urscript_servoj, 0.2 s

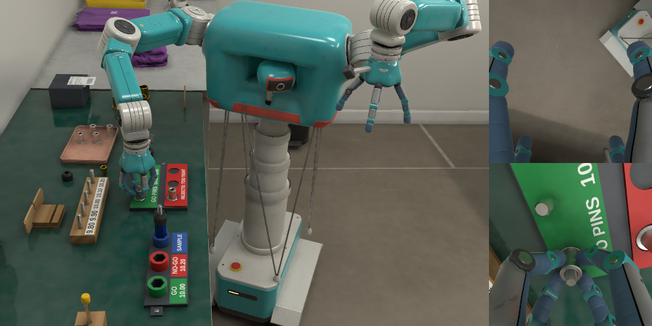R joints 97 40 -100 66 109 -71 -10, 584 -199 37, 0 0 -100, 63 77 0, 17, tips 0 -15 122, 16 0 123, 0 15 123, -15 0 123. L joints 127 72 -102 84 -58 98 -56, 479 328 321, 0 0 -100, 0 -100 0, 126, tips 0 73 123, 73 0 123, 0 -73 123, -73 0 123. Torso joints 344. Base. Camera 1538 348 820, -81 -23 -54, -31 95 5
servoj([1.6855, 0.6968, -1.7497, 1.1526, 1.8986, -1.2410, -0.1713]) # right
rq_move(221) # right
set_thumb([0.000, -0.015, 0.122]) # right
set_index([0.016, 0.000, 0.123]) # right
set_middle([0.000, 0.015, 0.123]) # right
set_ring([-0.015, 0.000, 0.123]) # right
servoj([2.2147, 1.2595, -1.7784, 1.4710, -1.0091, 1.7085, -0.9709]) # left
rq_move(0) # left
set_thumb([0.000, 0.073, 0.123]) # left
set_index([0.073, 0.000, 0.123]) # left
set_middle([0.000, -0.073, 0.123]) # left
set_ring([-0.073, 0.000, 0.123]) # left
set_torso([0.344])
set_base([0.000, 0.000, 0.0000])

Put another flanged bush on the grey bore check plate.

servoj([1.6858, 0.6979, -1.7493, 1.1531, 1.8986, -1.2417, -0.1718]) # right
rq_move(209) # right
set_thumb([0.000, -0.019, 0.122]) # right
set_index([0.019, 0.000, 0.123]) # right
set_middle([0.000, 0.018, 0.123]) # right
set_ring([-0.018, 0.000, 0.123]) # right
set_base([0.000, 0.000, -0.0003])
